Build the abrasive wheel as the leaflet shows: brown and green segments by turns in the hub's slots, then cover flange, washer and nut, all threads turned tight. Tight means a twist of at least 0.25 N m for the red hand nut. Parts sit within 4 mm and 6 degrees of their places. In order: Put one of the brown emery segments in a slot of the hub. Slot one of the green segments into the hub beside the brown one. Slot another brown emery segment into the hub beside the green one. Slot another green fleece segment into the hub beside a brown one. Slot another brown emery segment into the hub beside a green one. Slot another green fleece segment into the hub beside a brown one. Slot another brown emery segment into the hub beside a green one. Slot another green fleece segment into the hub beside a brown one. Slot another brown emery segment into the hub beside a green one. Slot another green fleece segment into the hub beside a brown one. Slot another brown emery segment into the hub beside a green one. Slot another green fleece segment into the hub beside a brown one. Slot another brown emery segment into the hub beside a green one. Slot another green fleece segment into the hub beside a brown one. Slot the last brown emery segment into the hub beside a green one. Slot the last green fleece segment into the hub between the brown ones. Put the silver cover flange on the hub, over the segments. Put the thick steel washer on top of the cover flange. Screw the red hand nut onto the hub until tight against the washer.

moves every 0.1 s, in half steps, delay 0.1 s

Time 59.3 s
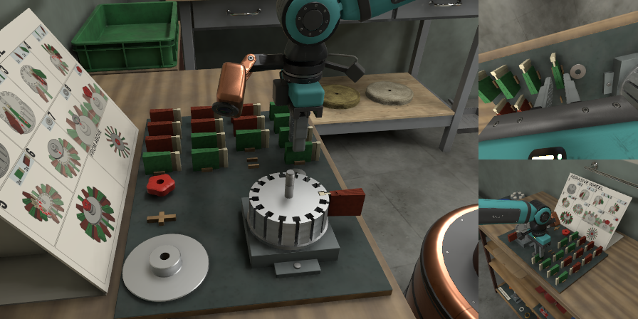C535 R524599403500600500511500401022

R500510500
hold
hold
R503498499
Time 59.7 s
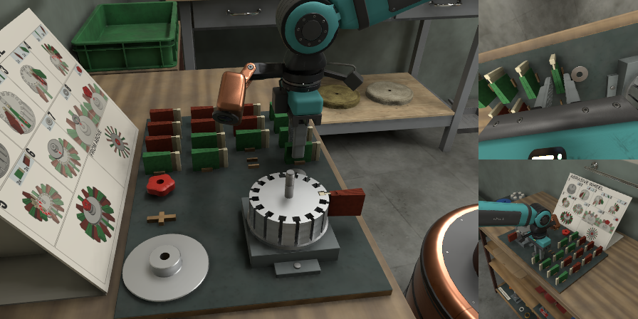C535 R524602403500600500511500401022

hold
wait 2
R502498501500500500478
hold
hold
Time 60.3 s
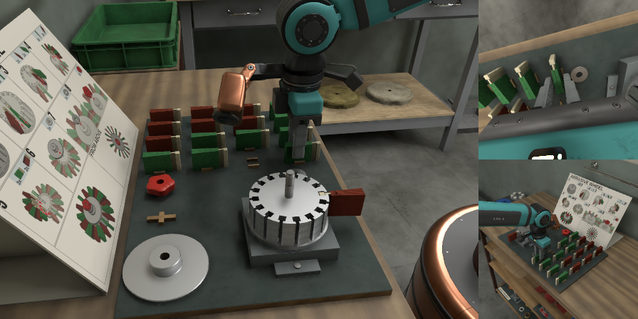C535 R524602403500600500511500401019

hold
R502494501
R502478501
R502456501500498500500
R502426496500496500500
